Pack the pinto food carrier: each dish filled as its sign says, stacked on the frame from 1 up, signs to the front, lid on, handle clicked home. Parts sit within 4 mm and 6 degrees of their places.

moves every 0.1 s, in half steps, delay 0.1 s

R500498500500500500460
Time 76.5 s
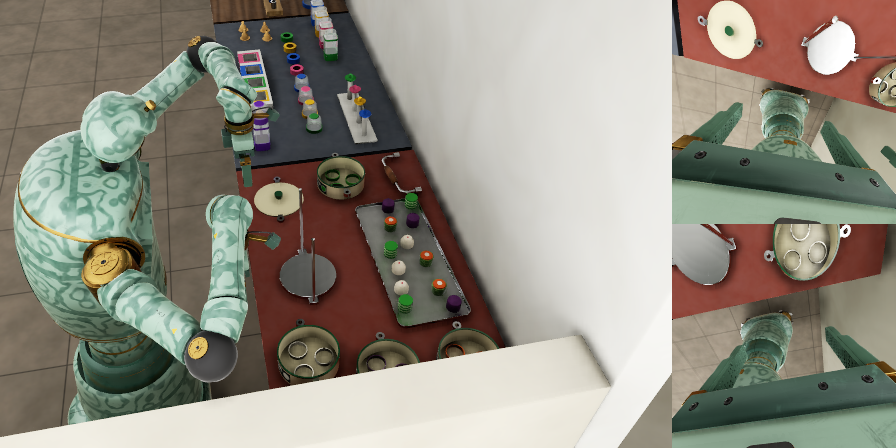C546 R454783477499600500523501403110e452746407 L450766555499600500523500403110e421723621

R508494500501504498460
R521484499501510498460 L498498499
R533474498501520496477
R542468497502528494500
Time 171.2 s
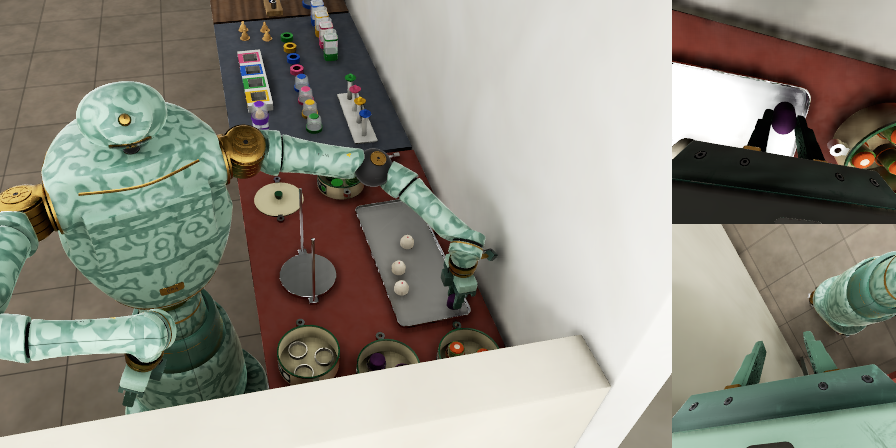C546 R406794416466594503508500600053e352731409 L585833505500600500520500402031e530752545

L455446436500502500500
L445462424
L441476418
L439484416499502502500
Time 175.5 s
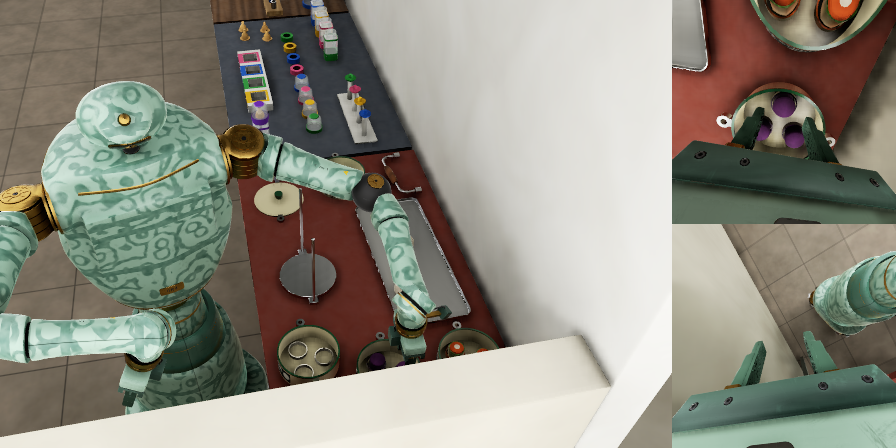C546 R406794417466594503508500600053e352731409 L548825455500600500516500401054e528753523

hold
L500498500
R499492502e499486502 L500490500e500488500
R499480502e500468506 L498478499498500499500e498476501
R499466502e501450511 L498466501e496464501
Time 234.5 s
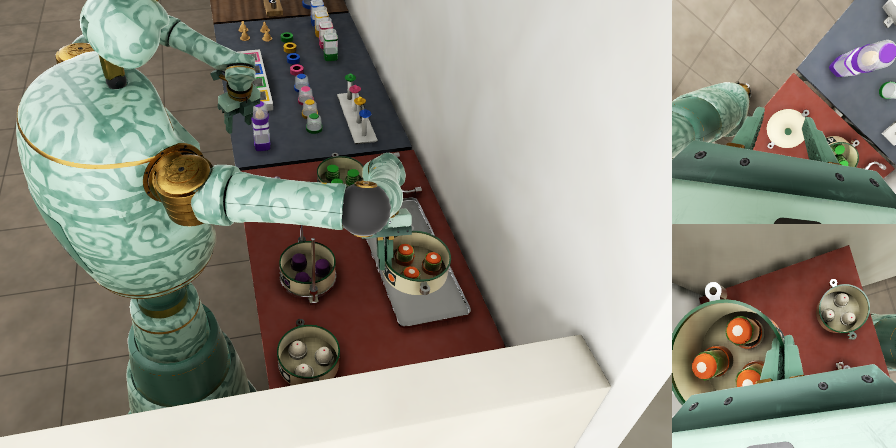C546 R533777483505590456401499488004e516692444 L438782621487598516577500563054e379705633

B487545460
B486547458
B486548456
B485549456
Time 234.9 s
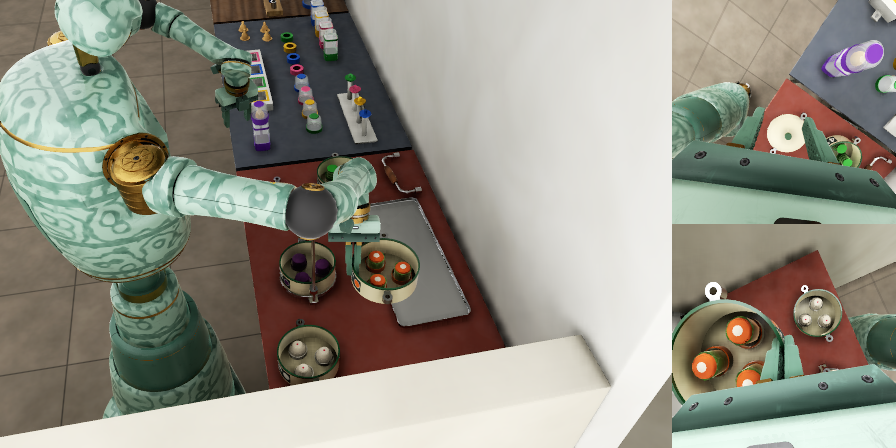C546 R514777479499590456400499500004e492692443 L436782628489598517584500554054e379705647

B485549456
B486548456
B487546458
B487544460
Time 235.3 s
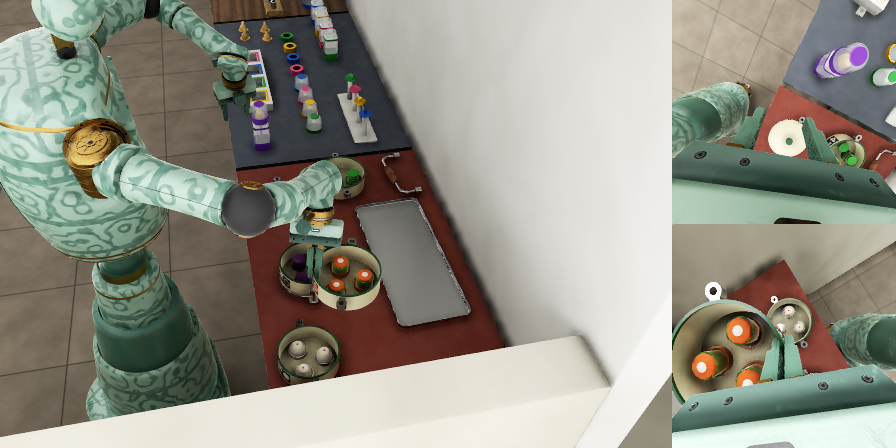C546 R493777477494590457401499513004e466692444 L435782635492598518591500542054e381705661

B487541463
B489536467
B490532471
B491527475
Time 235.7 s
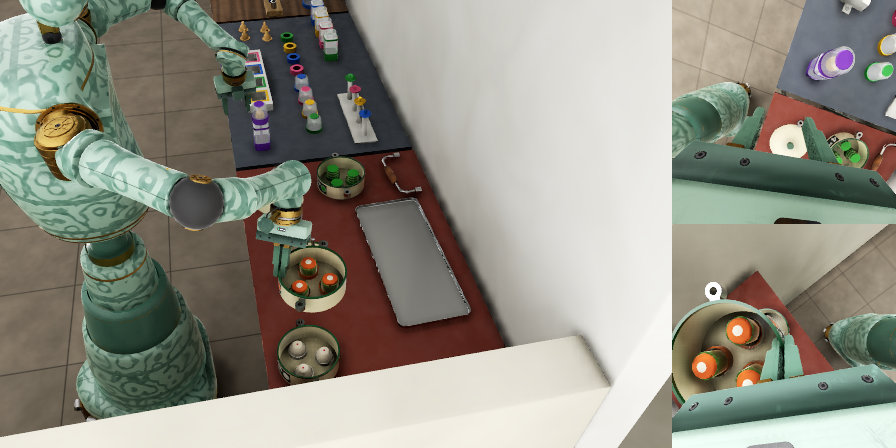C546 R474777478489590458403499524004e445692448 L435782641494598519595500532054e384705673

B493522480
B495516486
B497510491
hold
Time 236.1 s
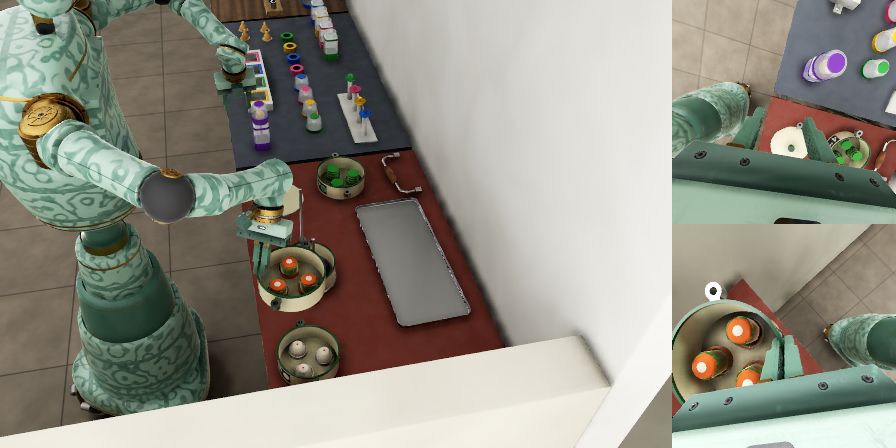C546 R465777479486590458405499530004e433692451 L435782645495598519597500526054e386705680

hold
hold
hold
hold
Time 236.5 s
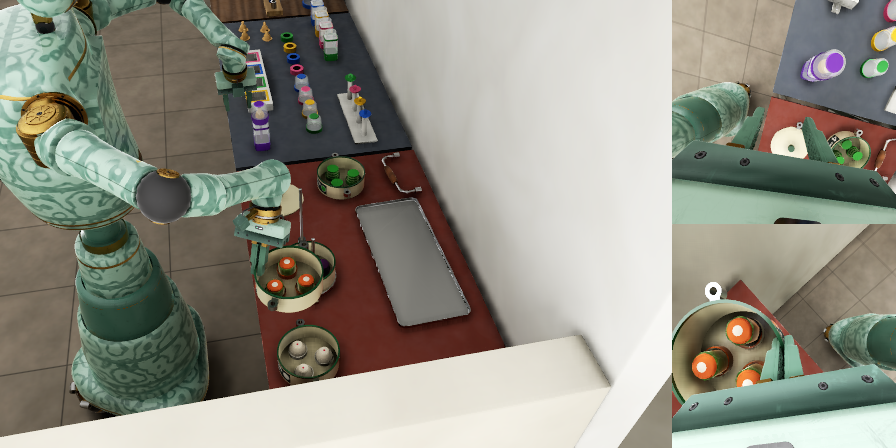C546 R464777479486590459405499531004e432692452 L436782645495598520597500525054e387705681

R500490515499498498500
R503486528499494498500
R507480543501488498500
R508474556500482500500
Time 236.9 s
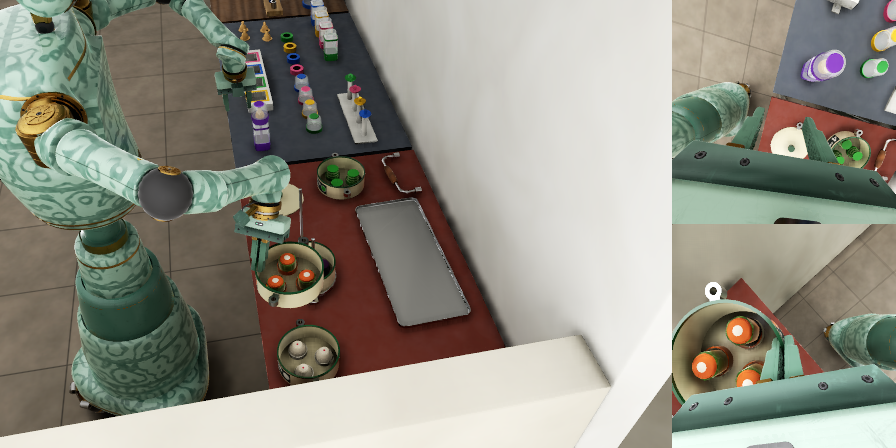C546 R464776482487590458404500529004e433691454 L435782645495598520597500525054e387705681

R509474567499478498500
R510476571499476498500
R512480573501474498500
R512486573501472498500
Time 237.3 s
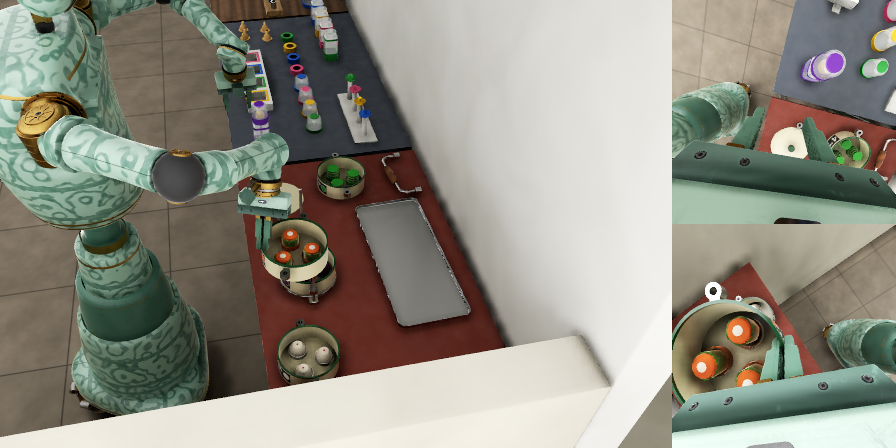C546 R466771496494590456401500514004e438689462 L435782645495598520597500525054e387705681

R511492575501472498500
R511494575501474498500
R510498573501476498500
R509502567501480498500
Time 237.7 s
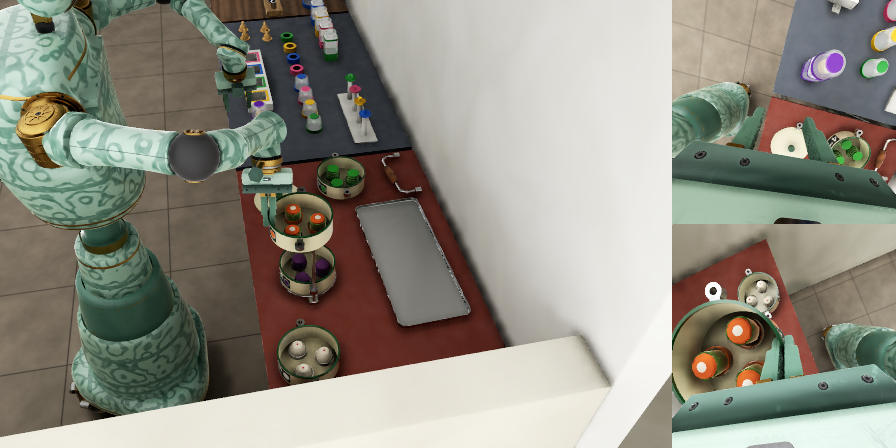C546 R469770512503590456400500493004e443687475 L435782645495598520597500525054e387705681

R508504556501484498500
R507504543501488498500
R505504530
R501502519501496498500
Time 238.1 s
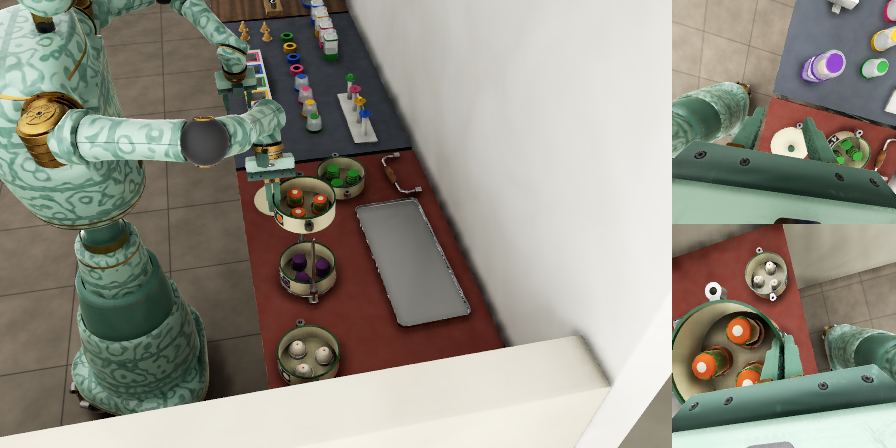C546 R471771524508590457402500481004e445688486 L435782645495598520597500525054e387705681

hold
hold
hold
R500496500
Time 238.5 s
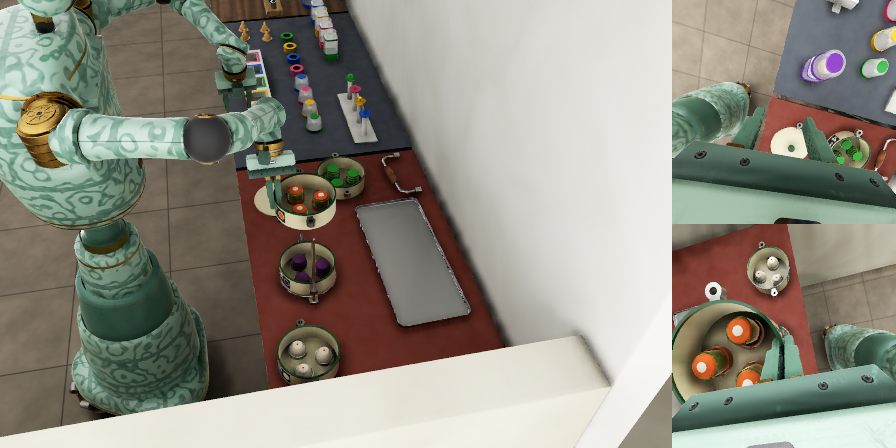C546 R471771527509590457402500479004e446689488 L435782645495598520597500525054e387705681

hold
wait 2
R502516501501498498500
R504536501501496498500
R502546501
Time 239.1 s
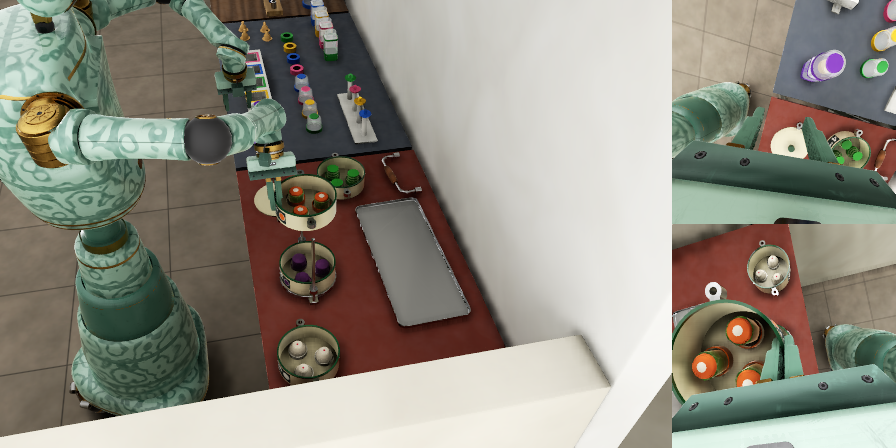C546 R472774527509590457402500478004e446690488 L435782645495598520597500525054e387705681

R500544500
R500534500
R498524499
R498516499
